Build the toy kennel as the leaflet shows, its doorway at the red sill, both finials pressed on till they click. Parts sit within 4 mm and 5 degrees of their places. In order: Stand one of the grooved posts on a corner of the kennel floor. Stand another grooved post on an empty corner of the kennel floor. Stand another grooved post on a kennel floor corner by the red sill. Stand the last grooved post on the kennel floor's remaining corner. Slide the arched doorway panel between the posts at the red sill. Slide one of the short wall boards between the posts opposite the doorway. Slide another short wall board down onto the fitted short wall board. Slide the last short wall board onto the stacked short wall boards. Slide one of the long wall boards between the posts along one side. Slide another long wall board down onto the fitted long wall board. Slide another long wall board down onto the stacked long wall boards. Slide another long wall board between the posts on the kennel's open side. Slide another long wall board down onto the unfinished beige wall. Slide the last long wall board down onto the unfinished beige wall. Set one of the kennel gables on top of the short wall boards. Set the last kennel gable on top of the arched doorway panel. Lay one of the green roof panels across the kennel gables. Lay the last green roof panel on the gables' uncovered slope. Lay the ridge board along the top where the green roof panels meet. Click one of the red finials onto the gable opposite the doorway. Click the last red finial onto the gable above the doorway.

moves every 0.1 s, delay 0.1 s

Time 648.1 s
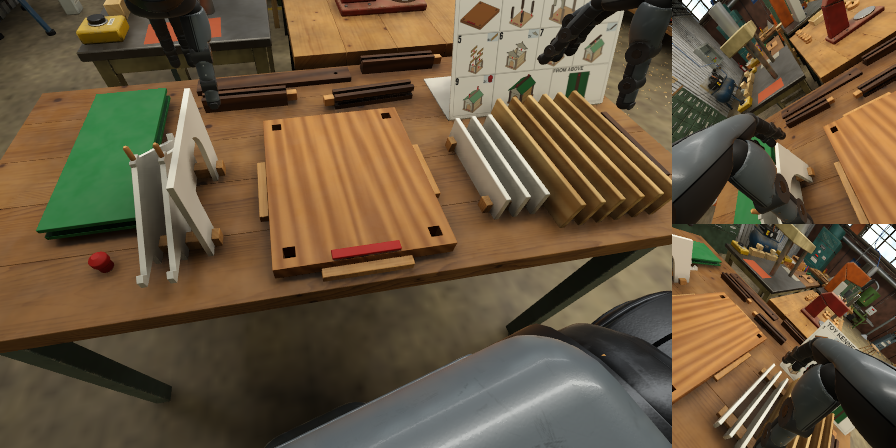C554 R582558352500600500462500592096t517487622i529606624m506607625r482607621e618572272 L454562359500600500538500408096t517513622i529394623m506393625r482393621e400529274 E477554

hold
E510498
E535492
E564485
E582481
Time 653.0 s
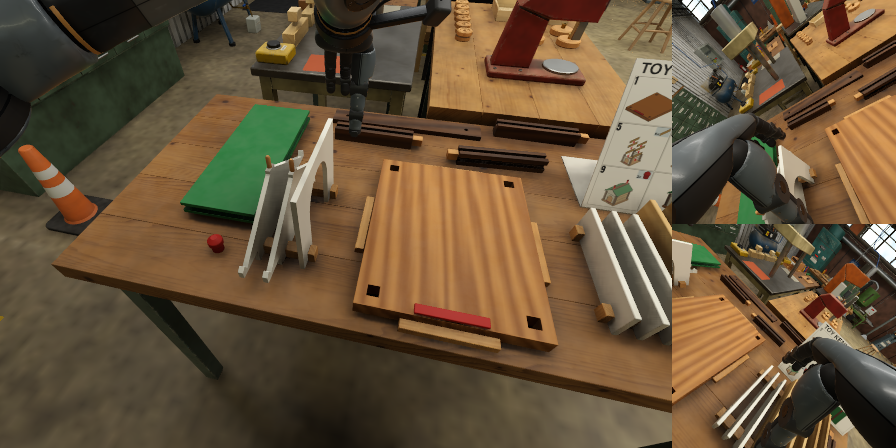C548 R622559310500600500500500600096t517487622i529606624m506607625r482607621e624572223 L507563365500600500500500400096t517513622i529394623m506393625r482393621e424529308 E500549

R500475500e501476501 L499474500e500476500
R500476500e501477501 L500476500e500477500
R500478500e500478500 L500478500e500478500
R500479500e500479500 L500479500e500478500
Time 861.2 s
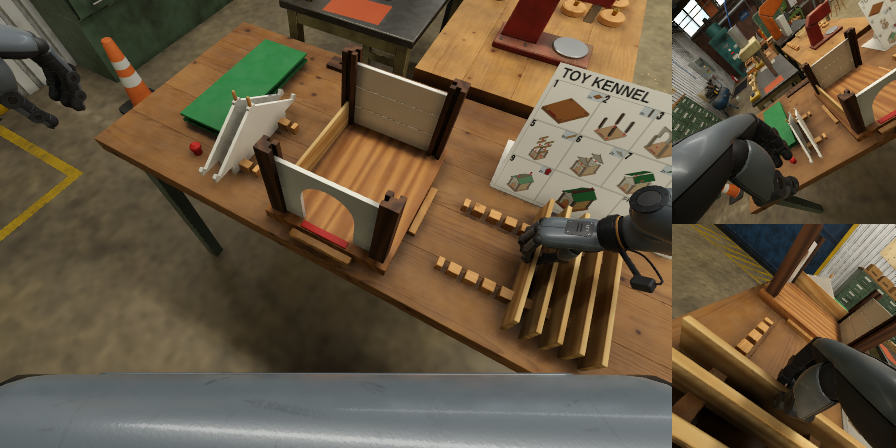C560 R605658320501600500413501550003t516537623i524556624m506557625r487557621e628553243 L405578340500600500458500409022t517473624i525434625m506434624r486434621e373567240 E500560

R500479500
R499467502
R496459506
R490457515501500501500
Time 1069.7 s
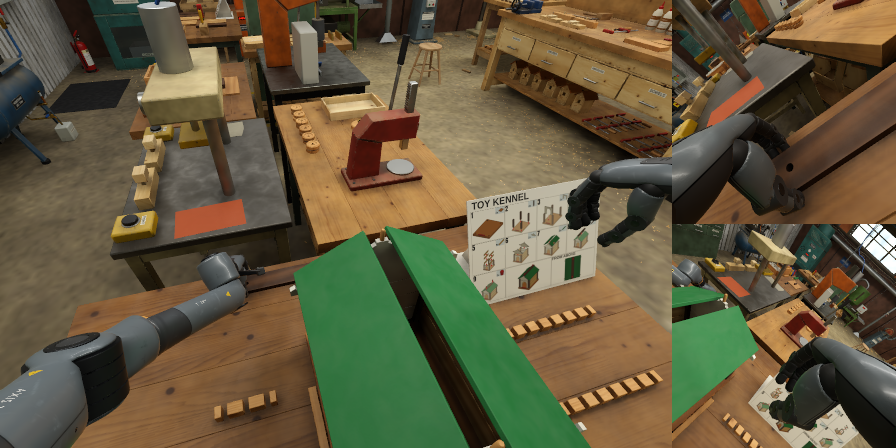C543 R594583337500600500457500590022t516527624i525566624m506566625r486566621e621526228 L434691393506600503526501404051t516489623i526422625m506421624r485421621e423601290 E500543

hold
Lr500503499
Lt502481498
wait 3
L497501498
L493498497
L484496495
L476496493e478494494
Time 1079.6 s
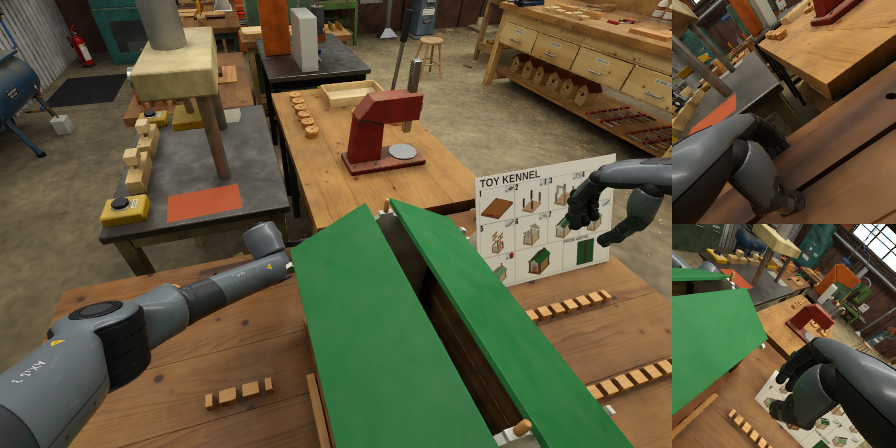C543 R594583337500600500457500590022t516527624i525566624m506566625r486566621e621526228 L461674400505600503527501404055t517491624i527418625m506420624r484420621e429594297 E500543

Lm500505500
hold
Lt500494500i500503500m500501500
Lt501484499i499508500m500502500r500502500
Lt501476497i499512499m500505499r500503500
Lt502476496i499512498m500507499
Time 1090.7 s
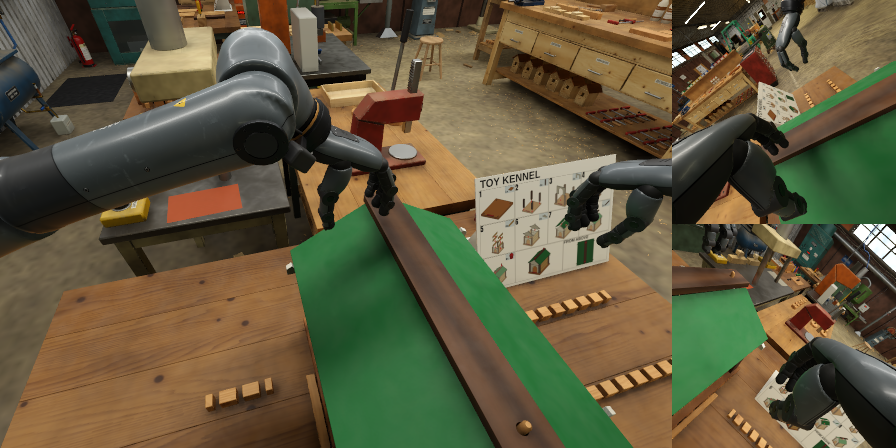C543 R594583337500600500457500590022t516527624i525566624m506566625r486566621e621526228 L502577341502600498412501452068t516495624i527412625m506411625r484411621e400556297 E500543

L447500518500490500500
L446499513501490500500
L445500510500490501500
L445500509500490501500
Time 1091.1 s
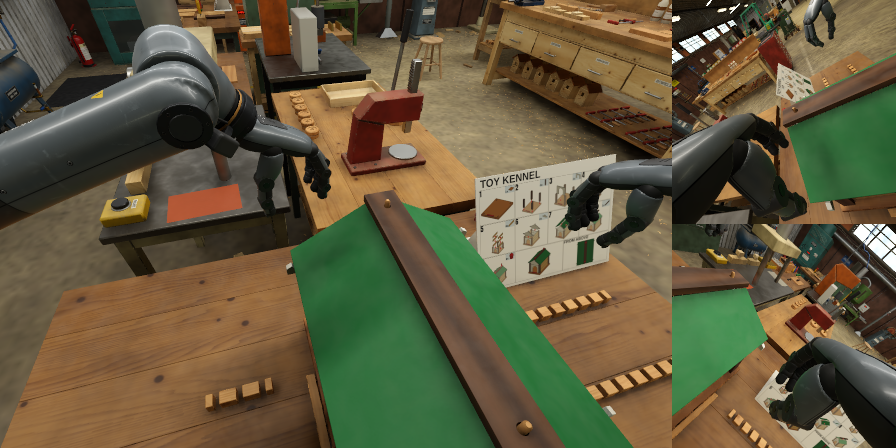C543 R594583337500600500457500590022t516527624i525566624m506566625r486566621e621526228 L479577348502600499420501440068t516495624i527412625m506411625r484411621e388554284 E500543

L445500509500491501500e478488467
L445499509500491501500e481484467
L445499509500490501500
L445501507500490501500
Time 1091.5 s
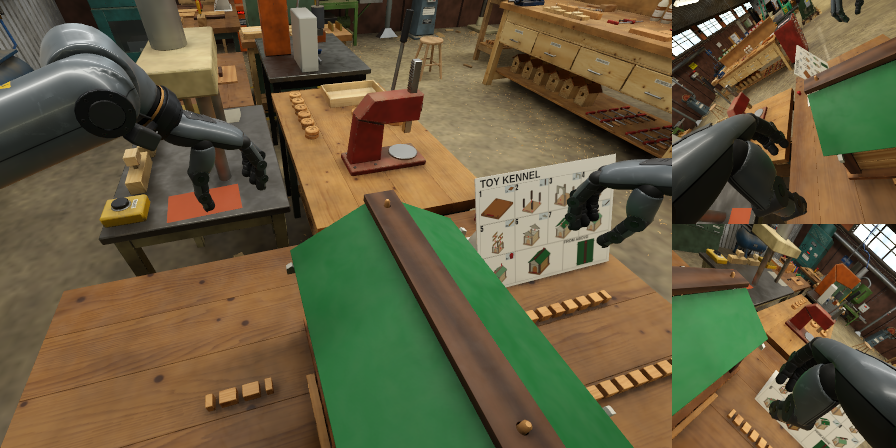C543 R594583337500600500457500590022t516527624i525566624m506566625r486566621e621526228 L455576352501600499430500429068t516495624i527412625m506411625r484411621e379548270 E500543

L444501504500490501500
L445503497500490501500
L446504491501490501500
L448506483501490501500
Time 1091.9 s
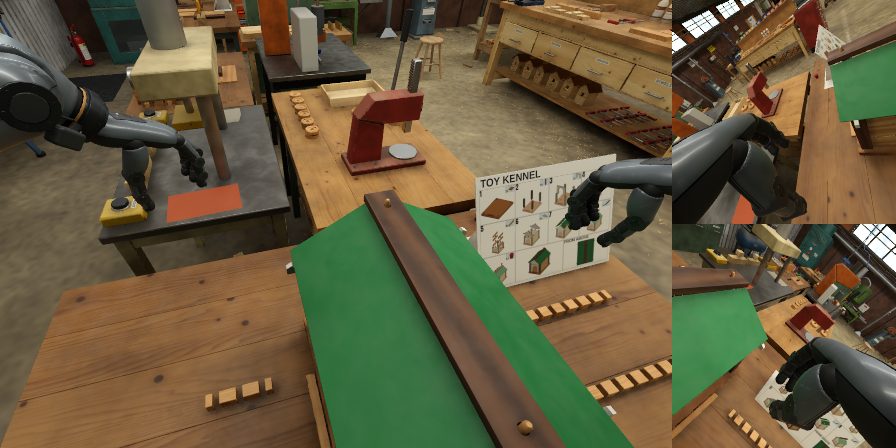C543 R594583337500600500457500590022t516527624i525566624m506566625r486566621e621526228 L431578351501600500441501419068t516495624i527412625m506411625r484411621e375539253 E500543

L450507476500490500500
L454508472500490500500e519447453
L458509471500490501500
L465507476500492501500
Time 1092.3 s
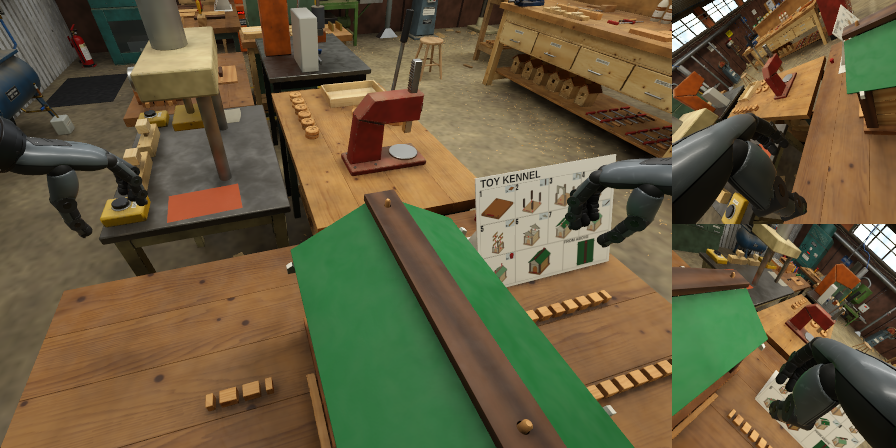C543 R594583337500600500457500590022t516527624i525566624m506566625r486566621e621526228 L411581340501600501454501411068t516495624i527412625m506411625r484411621e382518233 E500543

L475506482499495501500
L486503490499497500500
hold
hold
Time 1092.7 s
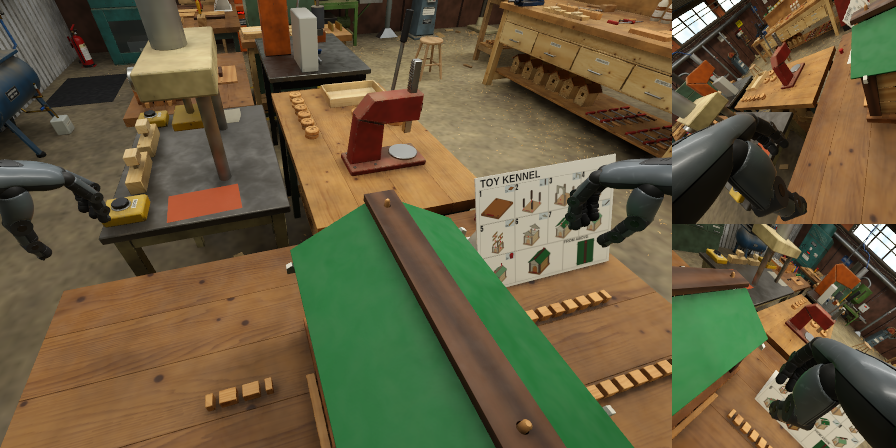C543 R594583337500600500457500590022t516527624i525566624m506566625r486566621e621526228 L404583335500600501459501409068t516495624i527412625m506411625r484411621e385513227 E500543

hold
hold
hold
L501501500
hold
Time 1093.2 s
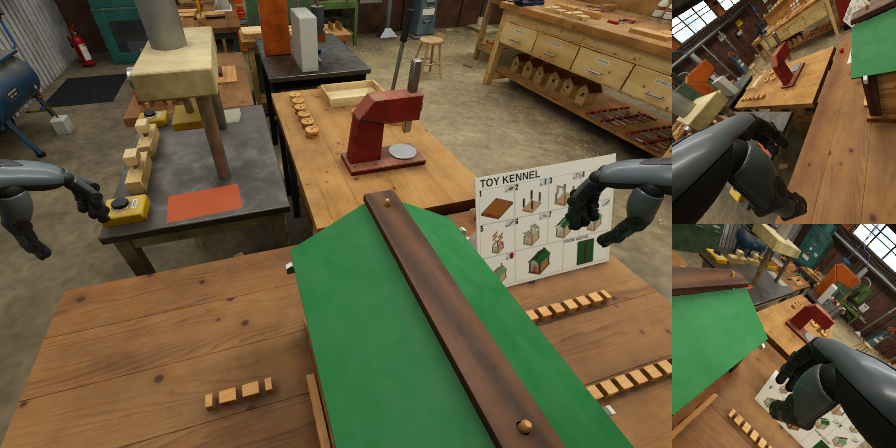C543 R594583337500600500457500590022t516527624i525566624m506566625r486566621e621526228 L404583335500600500459500409068t516495624i527412625m506411625r484411621e385514228 E500543

hold
hold
B497500502
B487500508
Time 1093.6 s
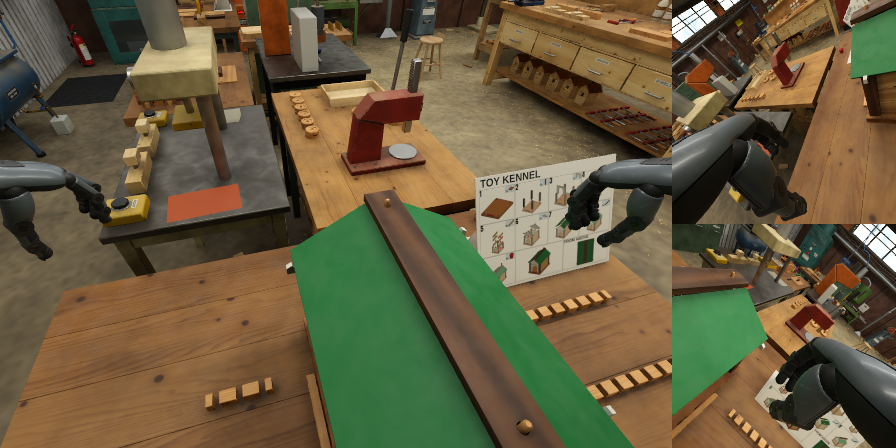C543 R594583337500600500457500590022t516527624i525566624m506566625r486566621e621526228 L404583335500600500459500409068t516495624i527412625m506411625r484411621e385514227 E500543

B474500517
B461499527
R498496493 L498497492 B451498534
B443498538
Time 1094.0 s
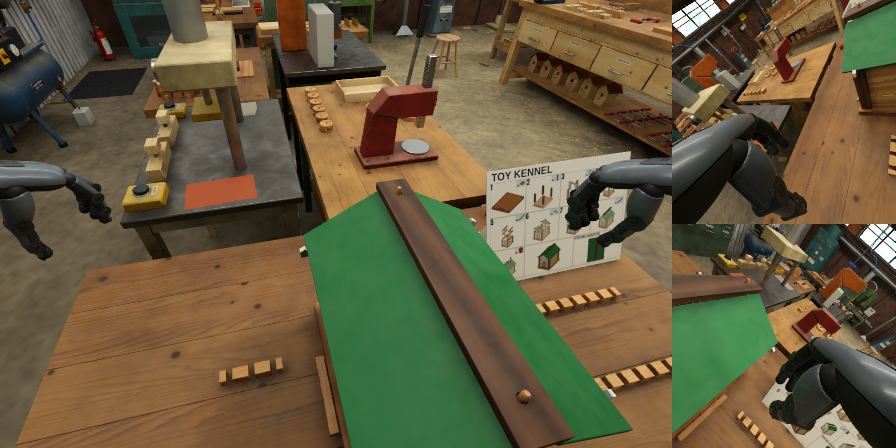C543 R594583337500600500457500590022t516527624i525566624m506566625r486566621e621526227 L404583335500600500459500409068t516495624i527412625m506411625r484411621e385514227 E500543

L499498496 B438498539
B437498539
B440498539
B446498534
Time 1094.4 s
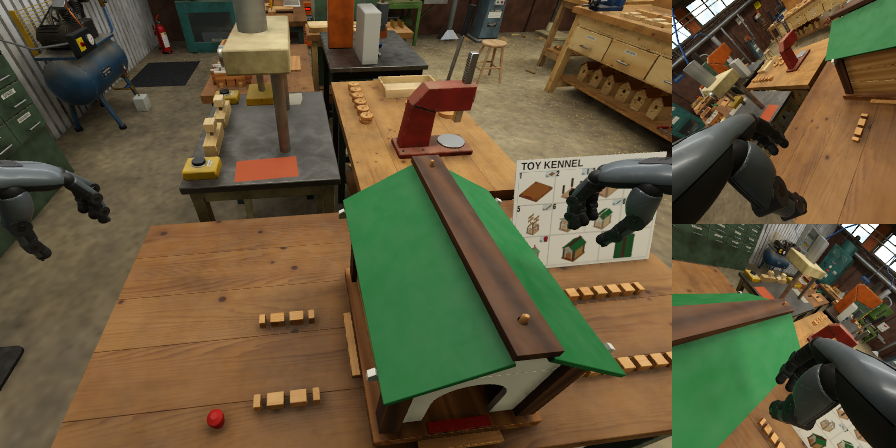C543 R594583337500600500457500590022t516527624i525566624m506566625r486566621e621526229 L404583335500600500459501409068t516495624i527412625m506411625r484411621e385514228 E500543

B455499528
B466499521
R501502504 B479499513
R502503504 L502502506 B492500505
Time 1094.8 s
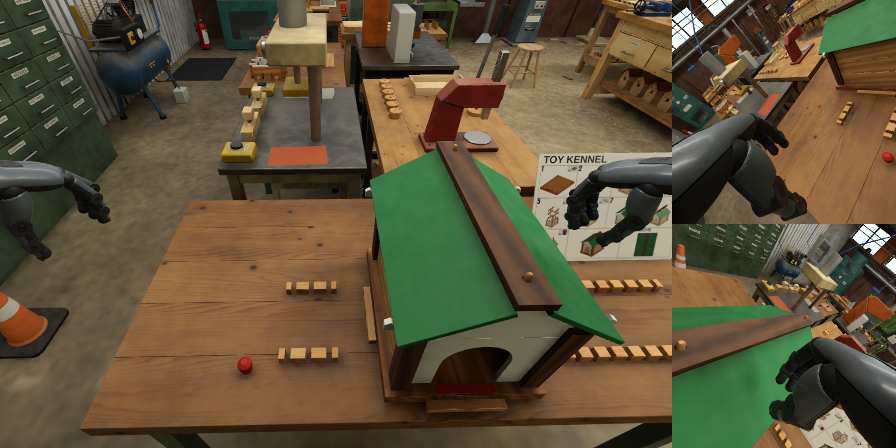C542 R594582338500600501457499590022t516527624i525566624m506566625r486566621e622527230 L404583336500600501459501409068t516495624i527412625m506411625r484411621e386514229 E500543

hold
R501502505
hold
hold
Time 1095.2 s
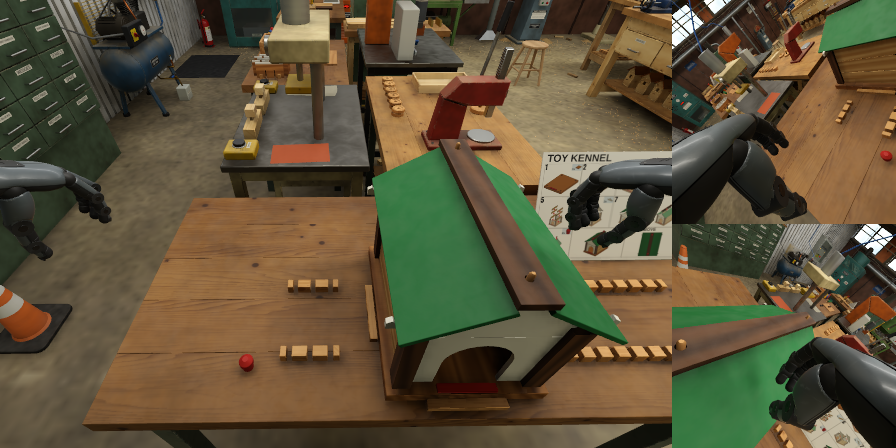C543 R594583337500600500457500590022t516527624i525566624m506566625r486566621e621526227 L404583335500600500459500409068t516495624i527412625m506411625r484411621e385514227 E500543

hold
hold
hold
hold
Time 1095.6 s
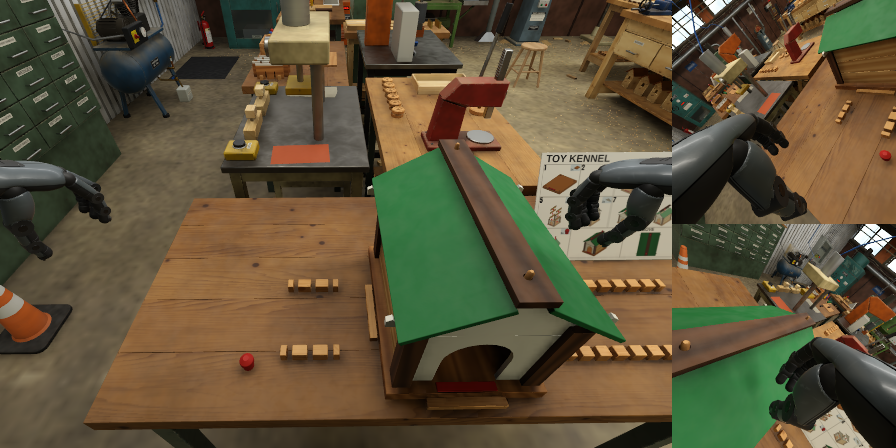C543 R594583337500600500457500590022t516527624i525566624m506566625r486566621e621526228 L404583335500600500459500409068t516495624i527412625m506411625r484411621e385514228 E500543

hold
R490495507500501500500t500497500i500503500m500504500r500503500
R478491515500502500500t500491500i501509500m500509500r499509500
R467487523500502500500t500489500i501511500m500511500r499511500
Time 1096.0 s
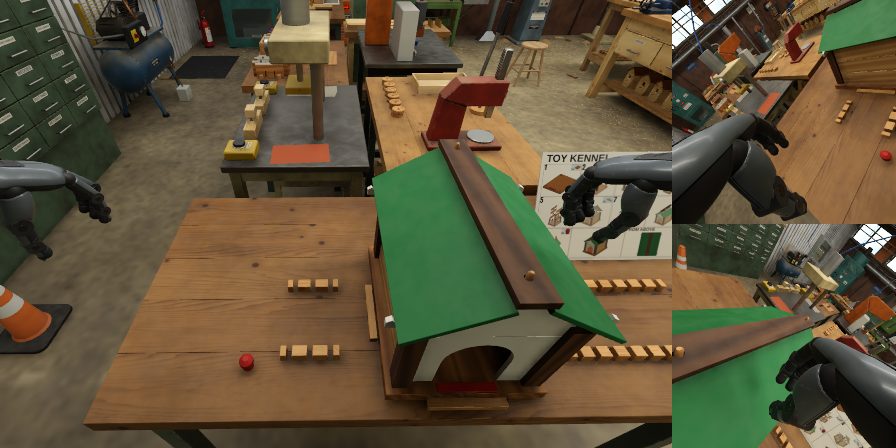C543 R590581340500600500459500591030t516524624i526570624m506570625r485570621e622527232 L404583335500600500459500409068t516495624i527412625m506411625r484411621e385514228 E500543

R460485529500503500500
R457484531500503500500
R455485529501503500500
R452486523501503500500
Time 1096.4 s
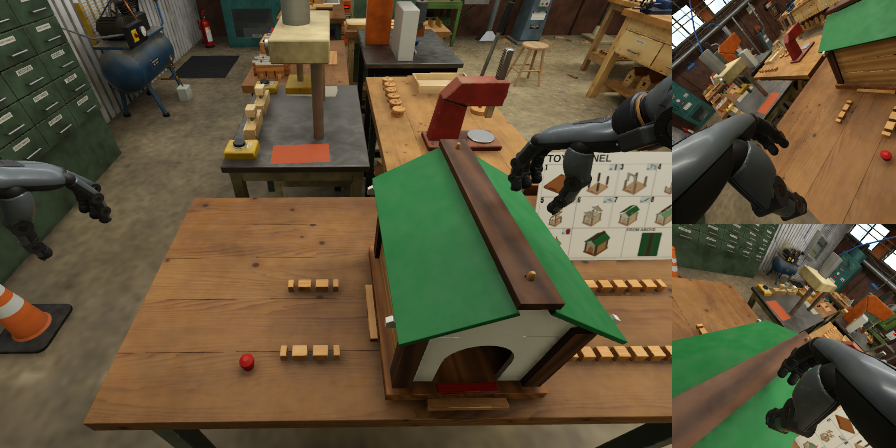C543 R572574353500600500462500593045t516516624i526578624m506578625r485578621e623529250 L404583335500600500459500409068t516495624i527412625m506411625r484411621e385514227 E500543

R449488518500504500500
R447491512500504500500e489502541
R445495508501503500500
R444497503501503500500
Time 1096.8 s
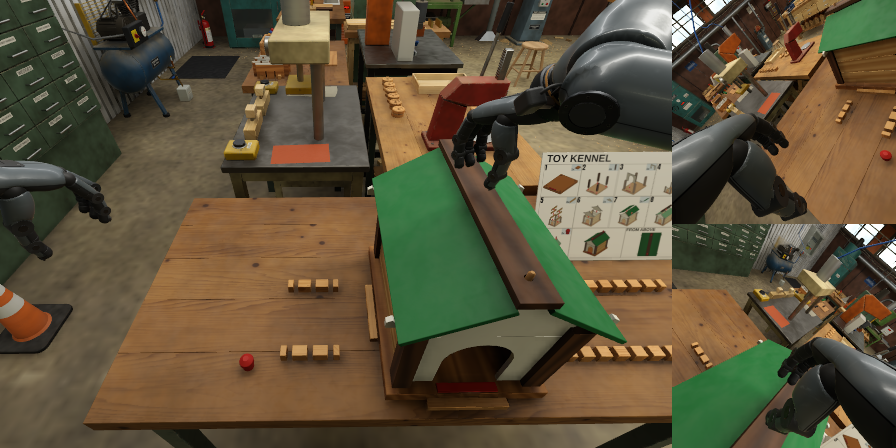C543 R549571359500600500467500595045t516516624i526578624m506578625r485578621e618531268 L404583335500600500459500409068t516495624i527412625m506411625r484411621e385514228 E500543

R445499498500503500500
R445499496500503500500
R444500496500503500500e474498536
R444500496501503501500e470498535
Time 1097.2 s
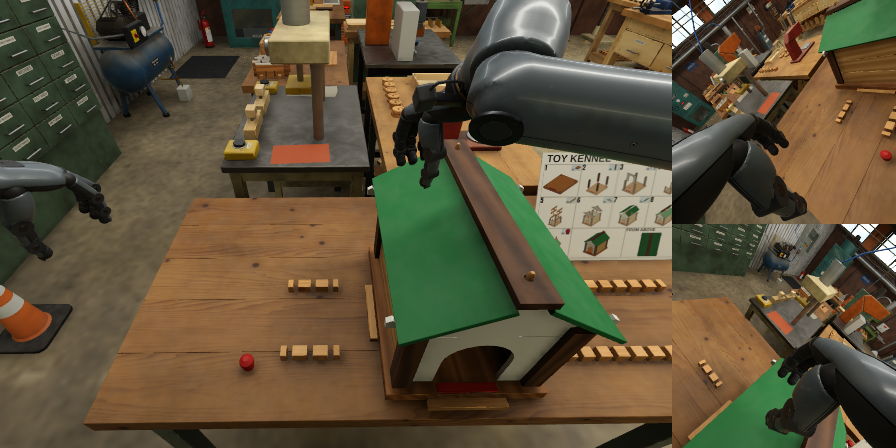C543 R524570358501600500472500596045t516516624i526578624m506578625r485578621e608531285 L404583335500600500459500409068t516495624i527412625m506411625r484411621e385514228 E500543

R444500496501503501500e466498534
R444501496500503500500e462497533
R445502496500504500500e458497531
R446508494500504500500e458500527
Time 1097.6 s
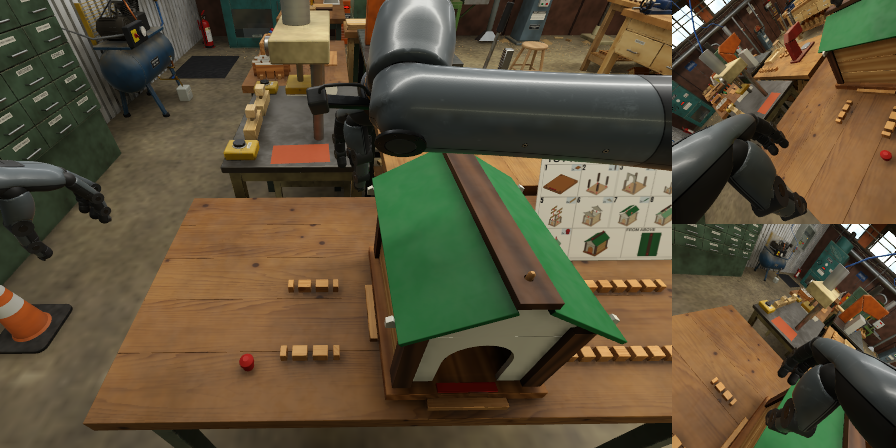C543 R500571356500600500477500597045t516516624i526578624m506578625r485578621e592530299 L404583335500600500459500409068t516495624i527412625m506411625r484411621e385514228 E500543

R449515492500503500500e458502523
R454525489500503500500
R461534487501504501500
R470542485501504501500
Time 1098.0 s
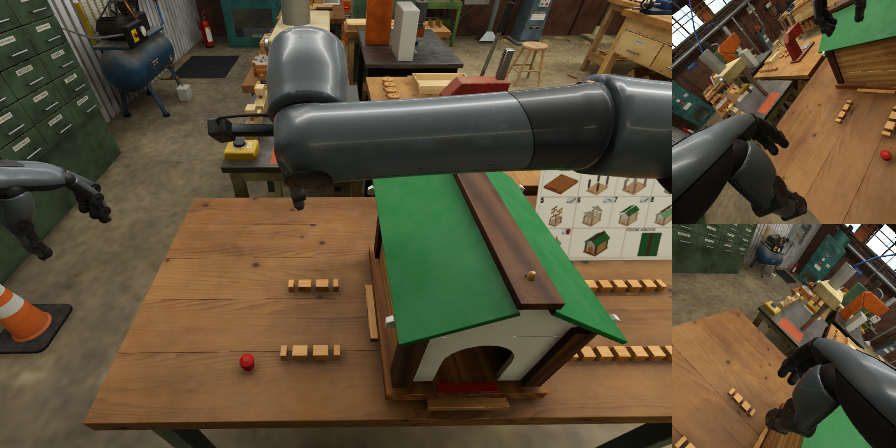C543 R480581352501600500483500598045t516516624i526578624m506578625r485578621e575533308 L404583335500600500459500409068t516495624i527412625m506411625r484411621e385514228 E500543

R476547484500503500500
R480549483500503500500e479519508
R482550483500503501500
R481549483500503501500
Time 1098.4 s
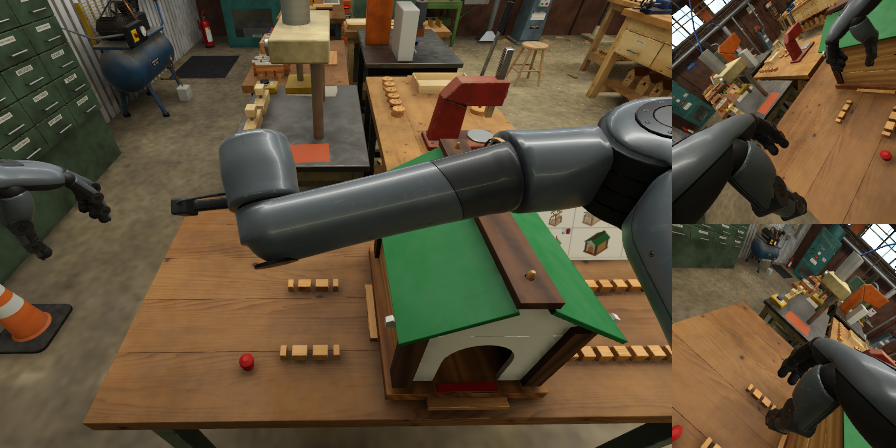C543 R470601345500600500487500599045t516516624i526578624m506578625r485578621e565541312 L404582335500600500459500409068t516495624i527412625m506411625r484411621e385514228 E500543

R481549484500503500500
R481550484500503500500e473524503
R482550484500503500500
R482549483501503500500
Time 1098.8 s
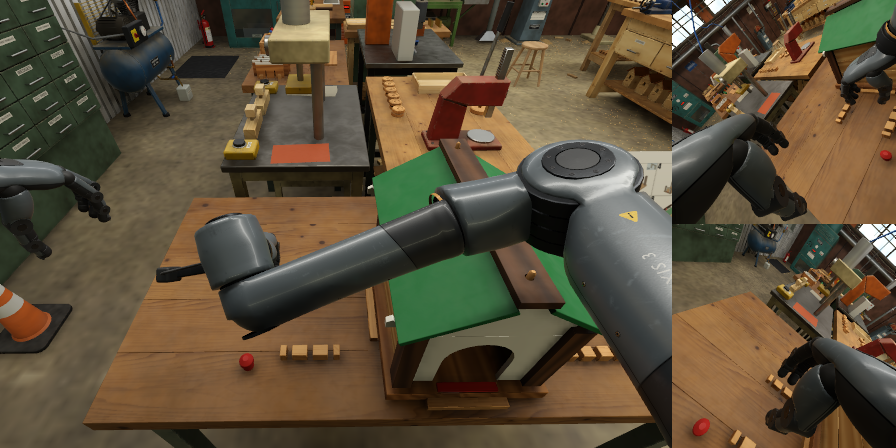C543 R462623338501600500492500600045t516516624i526578624m506578625r485578621e554553313 L404583335500600500459500409068t516495624i527412625m506411625r484411621e385514228 E500543

R481549483501504500500
R481549484500503501500e472528494
R483548485500503501500e473528491
R487545487e477527490
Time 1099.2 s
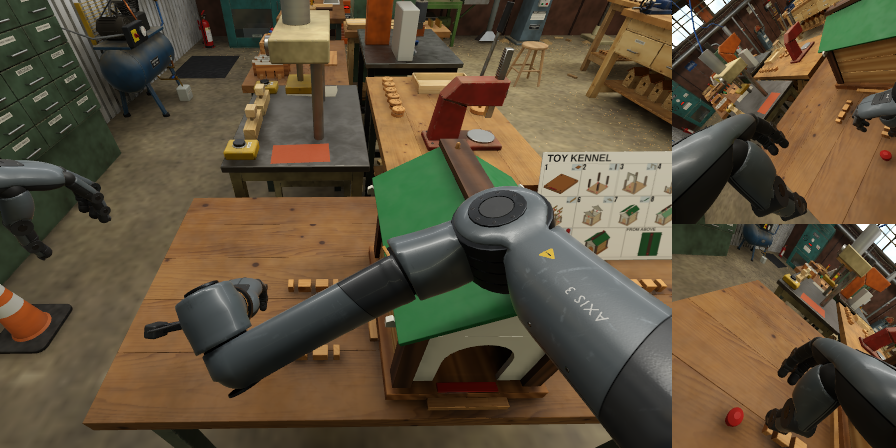C543 R454645331500600501497499600045t516516624i526578624m506578625r485578621e542566310 L404583335500600500459500409068t516495624i527412625m506411625r484411621e385514228 E500543

R490541490500502500500e482523490
R495534495
R498525498
R500514499
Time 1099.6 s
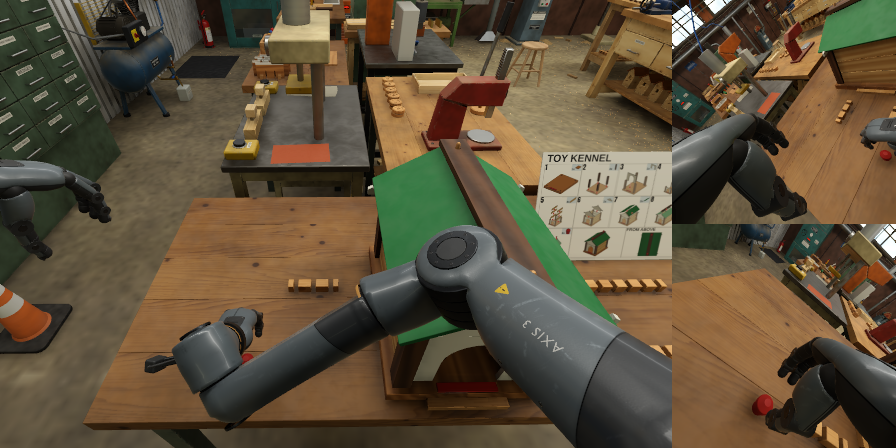C543 R451660328501600501498499600045t516516624i526578624m506578625r485578621e535575306 L404583335500600500459500409068t516495624i527412625m506411625r484411621e385514228 E500543

R500505500
hold
hold
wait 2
R500500501
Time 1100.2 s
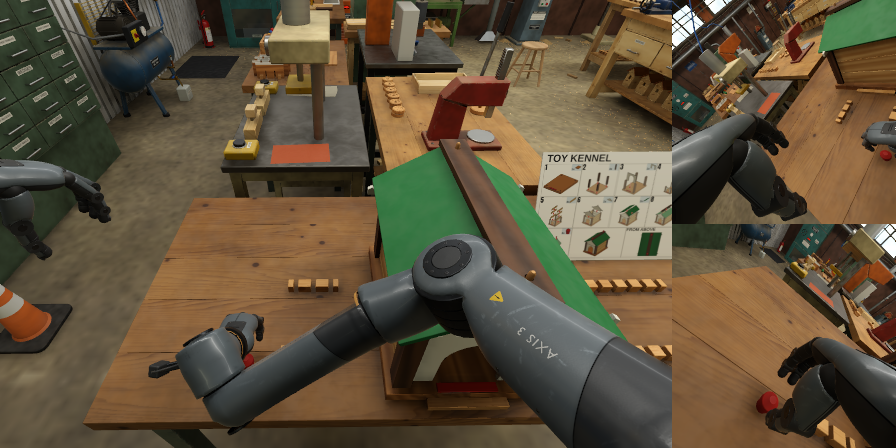C543 R451661328500600501498499600045t516516624i526578624m506578625r485578621e535576306 L404583335500600500459500409068t516495624i527412625m506411625r484411621e385514228 E500543

hold
R500500501
hold
hold
